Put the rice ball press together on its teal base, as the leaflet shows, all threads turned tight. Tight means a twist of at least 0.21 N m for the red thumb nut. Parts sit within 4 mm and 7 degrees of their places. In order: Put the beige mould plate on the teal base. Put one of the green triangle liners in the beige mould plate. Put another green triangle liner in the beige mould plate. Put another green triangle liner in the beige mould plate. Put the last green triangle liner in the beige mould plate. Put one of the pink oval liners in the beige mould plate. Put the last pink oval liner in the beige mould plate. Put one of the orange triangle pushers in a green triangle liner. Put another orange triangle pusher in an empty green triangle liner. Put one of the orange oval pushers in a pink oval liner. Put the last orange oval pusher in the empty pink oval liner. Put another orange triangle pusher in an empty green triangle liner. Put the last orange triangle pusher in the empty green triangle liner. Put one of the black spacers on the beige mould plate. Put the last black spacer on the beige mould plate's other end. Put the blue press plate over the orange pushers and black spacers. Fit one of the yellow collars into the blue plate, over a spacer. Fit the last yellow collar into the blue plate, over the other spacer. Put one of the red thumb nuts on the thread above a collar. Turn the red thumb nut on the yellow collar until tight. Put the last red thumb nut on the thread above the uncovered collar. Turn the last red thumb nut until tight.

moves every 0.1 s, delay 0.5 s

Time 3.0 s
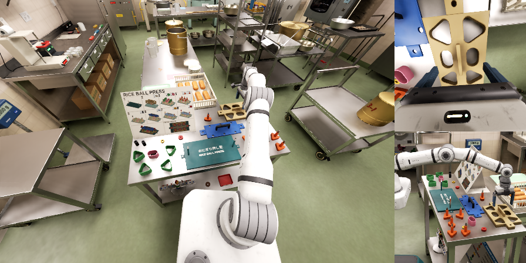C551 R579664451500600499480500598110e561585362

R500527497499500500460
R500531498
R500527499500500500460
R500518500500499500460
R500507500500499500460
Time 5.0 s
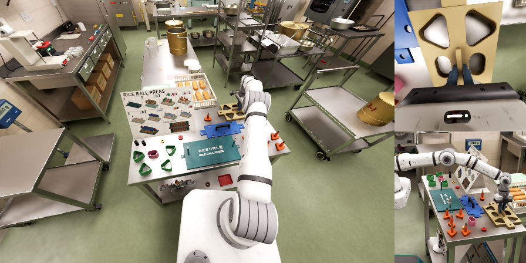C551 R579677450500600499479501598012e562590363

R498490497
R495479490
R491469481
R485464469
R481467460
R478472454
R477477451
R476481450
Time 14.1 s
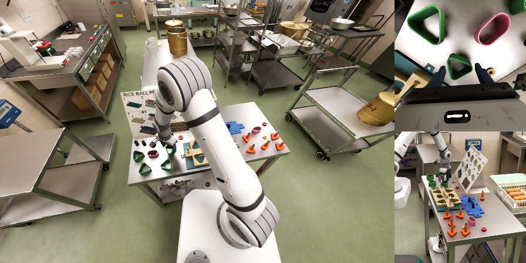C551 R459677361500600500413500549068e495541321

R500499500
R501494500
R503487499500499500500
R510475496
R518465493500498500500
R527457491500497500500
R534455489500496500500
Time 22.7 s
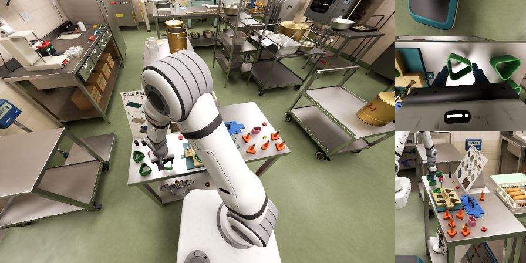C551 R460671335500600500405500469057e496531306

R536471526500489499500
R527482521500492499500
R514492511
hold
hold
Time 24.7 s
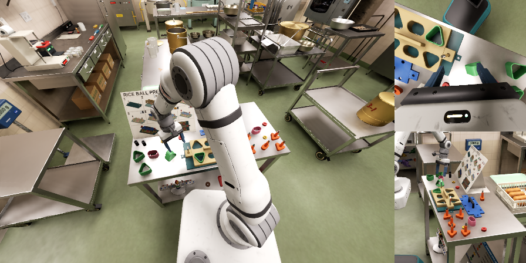C551 R472656351525595481425507434079e501533314

R487510499489494492500
R492506500493496495500
R496502499
hold
R500500500
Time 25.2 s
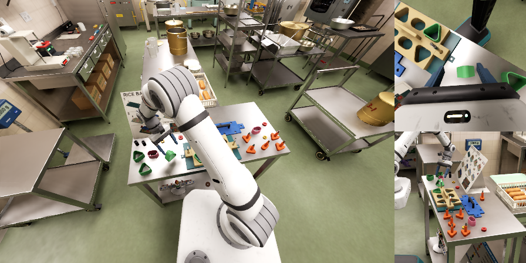C551 R463662350547581464437502422079e485551324

hold
hold
hold
R500503499500503500500
R499509499500505500500
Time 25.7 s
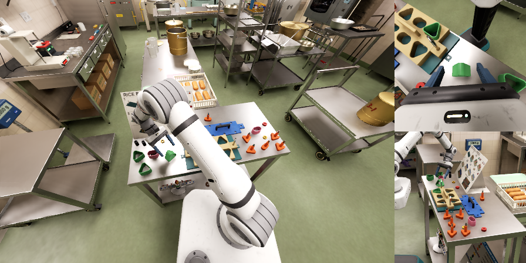C551 R461664350552576461440500420079e481556326

R499520500500505500500
R499528500499503500500
R500532499499502500500
R501531500
R501523500
R500514500
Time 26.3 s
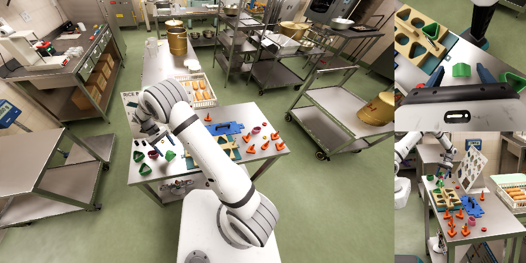C551 R461666350550576459436500423079e481559327

hold
R500501500
hold
R500500500
R500500500
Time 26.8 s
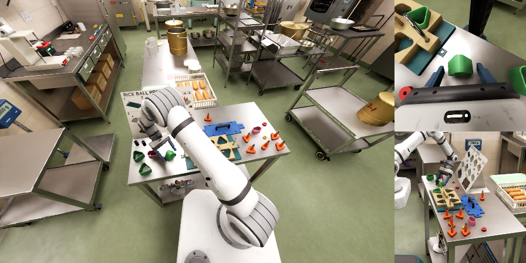C551 R461680350549576457435500424079e478567331

R500500500500500500480
hold
hold
hold
hold
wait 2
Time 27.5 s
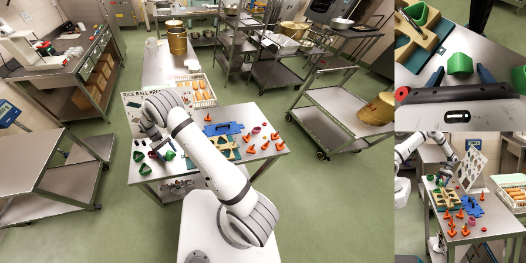C551 R461681350549576457435500424074e478567331

hold
R500497500501500500500
R500493500
R500489499503501499500
R501487499506503498500
R501488498511505497500
R501492497515507496500
R501497497517508496500
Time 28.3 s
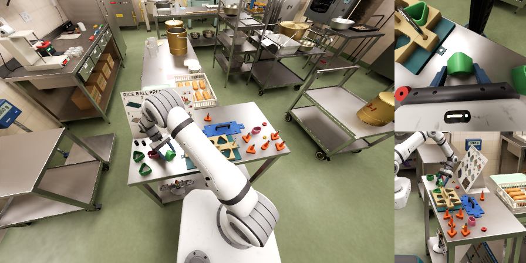C551 R461681350549576458435500424063e478567331

R501499498517509496500
R501498498517510496500
R501498497518510497500
R500498497518509498500
R501498498518509498500
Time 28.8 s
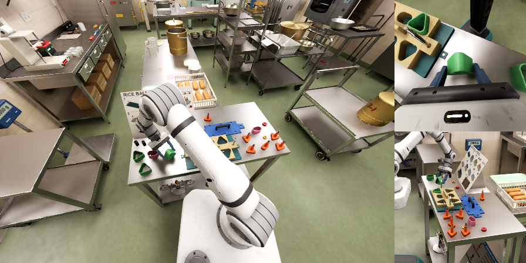C551 R461676350550580467429516431063e479559326

R501498498518509498500
R501498498518510499500
R501497497518510499500
R501497498518510500500
R501498498518509500500
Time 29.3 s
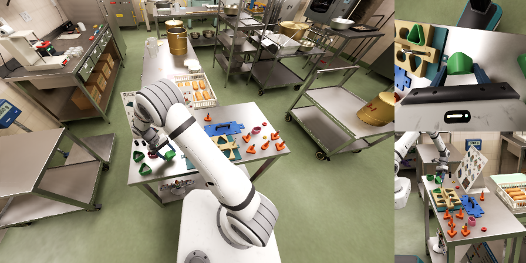C551 R462675348550585485421538451063e479553319

R501498498518509501500
R501498497517510501500
R501498497517510502500
R501499498518510502500
R501499498518509503500
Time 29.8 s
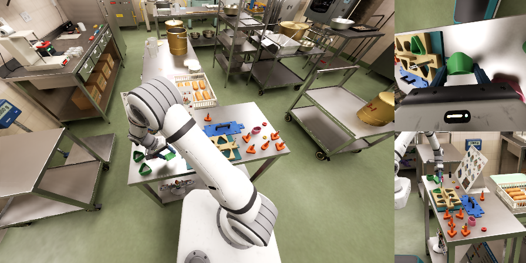C551 R463674347550586503416550479063e479548313

R501500497518509503500
R500500497518509504500
R501501497518509504500
R501501497518509505500
R501501498518509505500
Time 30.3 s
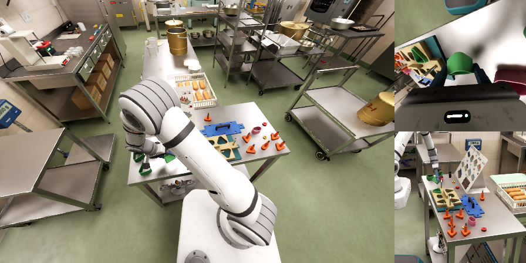C551 R463673346550584519414550506063e478546308

R501500497517509506500
R501500497517508506500
R501500497518508506500
R500501498518508507500
R500501498517507507500
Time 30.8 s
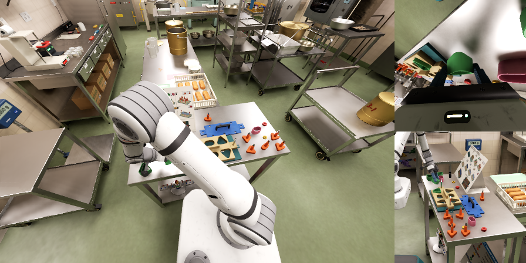C551 R464674345549579537414538534063e475545303

R501500498514506506500
R501500498510504504500
R500500499506502503500
hold
hold
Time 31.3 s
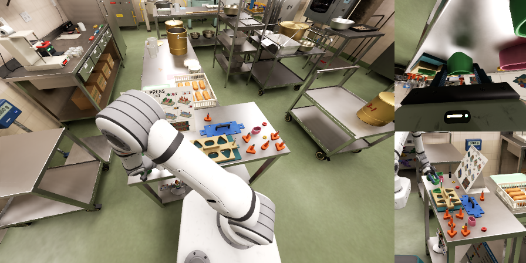C551 R464674344547569555418512555063e470548297

hold
R500505499500501500500
R500511499
R500512500
R500509500
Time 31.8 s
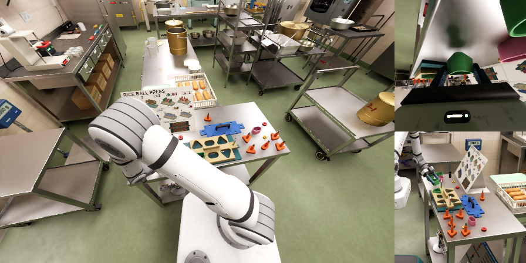C551 R464674343546564561420500560063e469549296

R500504500
R500502500
hold
hold
R500500500500500500517
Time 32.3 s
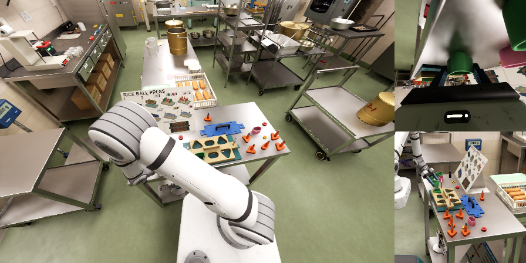C551 R464678343547564561421500561063e466552297

hold
hold
hold
hold
hold
hold
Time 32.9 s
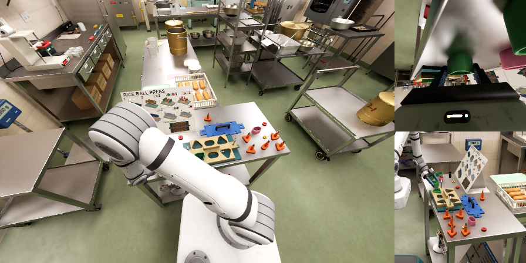C551 R464678343547564561421500561067e466553297

hold
R500497500
R500492500
R500485500499500501500
R501479499496499501500
R501480499492497502500
R500486499488495503500
R500493499485494504500
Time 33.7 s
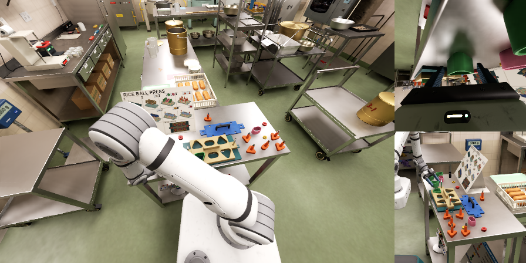C551 R464678343547564561420500561080e467552297

R500497499484493505500
R500499499483492505500
R499500498483491506500
R500500498483491506500
R500500498484491506500
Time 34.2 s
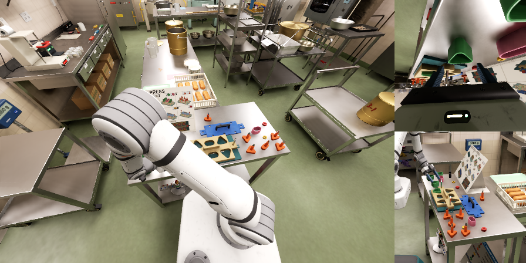C551 R464670343543571556418504557080e474543296

R499500498484491507500
R499501497485491507500
R499500498485490508500
R500500497485490508500
R499500498486490508500
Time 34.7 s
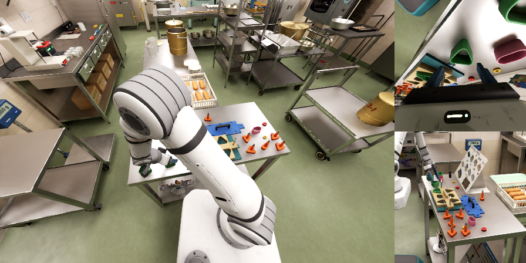C551 R464670342529588538410511543080e485535299

R499500498487490508500
R499500499489492508500
R499499499492494506500
R500499499495496504500
hold
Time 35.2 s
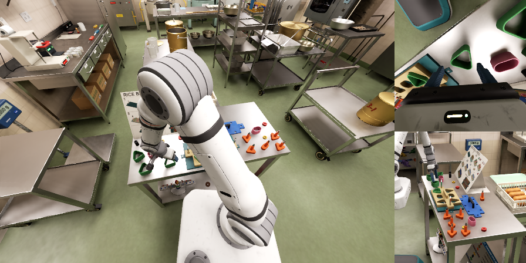C551 R463670341513598516404508526080e494531304

hold
hold
R500509499500500499491
R500516499
R500519499
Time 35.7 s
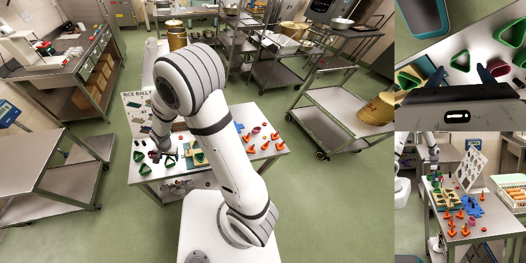C551 R463670340500600500401500513080e499531308

R500515500500501500500
R500509500
R500504500
hold
hold
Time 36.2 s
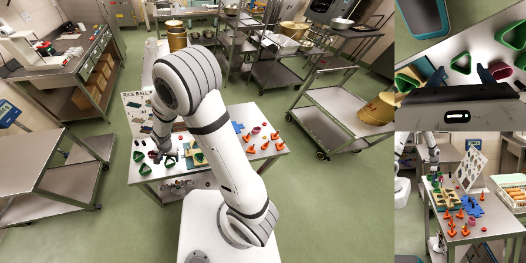C551 R463674340501600500401501512071e496534310

hold
R500500500500500500484
hold
hold
hold
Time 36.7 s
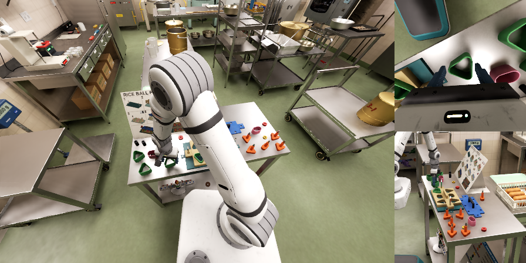C551 R463677340501600500401501513071e494535311

hold
hold
hold
hold
R500497500
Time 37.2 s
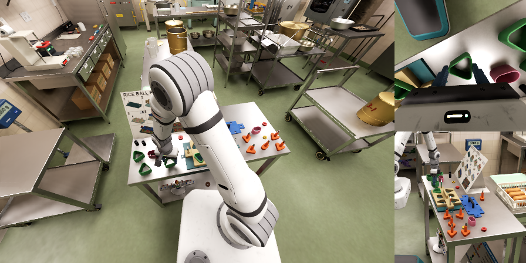C551 R463677340501600500401501513057e494535311

R501492501
R505483502
R513472505
R521463509500501500500
R529458513500502500500
R534458515500503500500
R537459516500503500500
R540466517500503500500
R543476519500503500500
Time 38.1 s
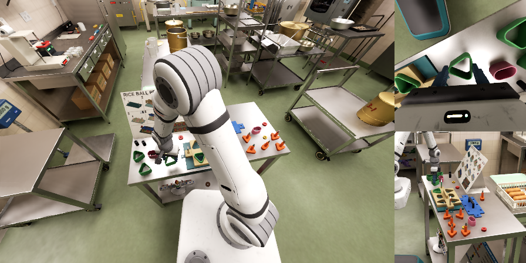C551 R466669341501600500401501513057e503529307

R548488521500503499500
R551498522500503499500
R552505522500503499500
R552509523500504500500
R552512523500504499500
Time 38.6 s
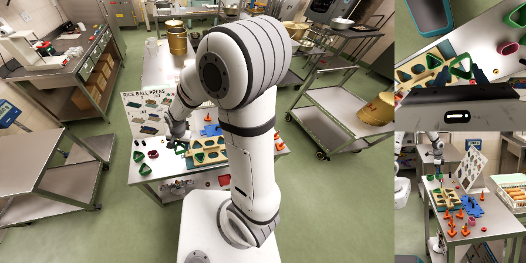C551 R484650349500600500402500518057e520520300

R552514523501504499500
R552515523501503499500
R551515523500503500500
R548519522500503500500
R542524519500503499500
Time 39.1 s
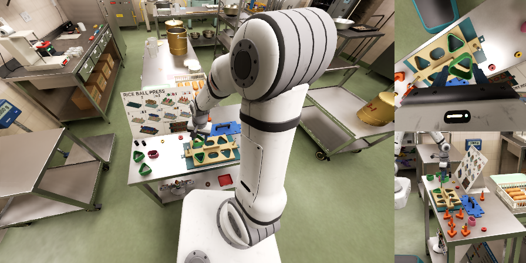C551 R509650360499600499403499524057e530520305

R532525514
R520522509501501499500
R509515505
R503507501
hold
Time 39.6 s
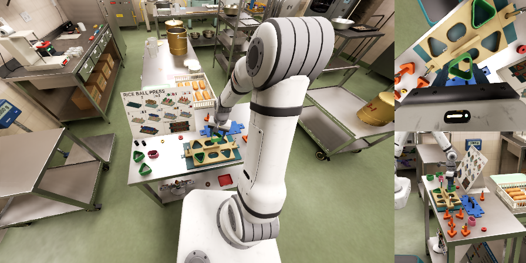C551 R534658371499600499404499529057e539525317

hold
hold
R499503500500501500500
R499506500
R500510500
